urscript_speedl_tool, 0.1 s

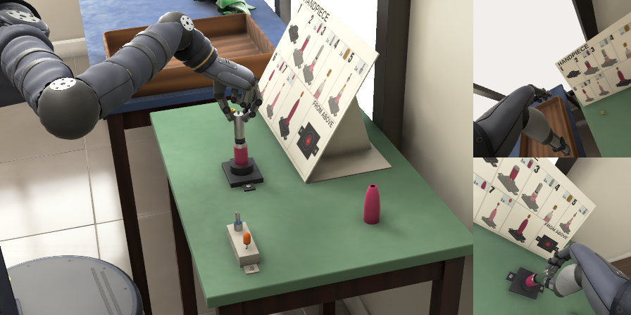R -34 677 1323, 3 100 0, 99 -3 10, 13, tips 15 31 124, 24 59 126, 6 59 126, -10 43 56, -22 42 50. L -123 488 1672, 0 100 0, -92 0 -39, 96, tips 15 12 123, 21 -106 124, 4 -106 125, -13 -107 122, -28 -104 102. Base. Camera 822, -3 51 86, 100 6 0

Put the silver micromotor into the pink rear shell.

speedl(in_tool([-0.002, -0.001, 0.025, 0.00, 0.00, 0.00]), a=5) # right
rq_move(255) # right
set_thumb([0.000, 0.000, 0.000]) # right
set_index([0.000, 0.000, 0.000]) # right
set_middle([0.000, 0.000, 0.000]) # right
set_ring([0.000, 0.000, 0.000]) # right
set_little([0.000, 0.000, 0.000]) # right
speedl(in_tool([0.000, 0.000, 0.000, 0.00, 0.00, 0.00]), a=5) # left
rq_move(0) # left
set_thumb([0.000, 0.000, 0.000]) # left
set_index([0.000, 0.000, 0.000]) # left
set_middle([0.000, 0.000, 0.000]) # left
set_ring([0.000, 0.000, 0.000]) # left
set_little([0.000, 0.000, 0.000]) # left
set_base([0.000, 0.000, 0.00])
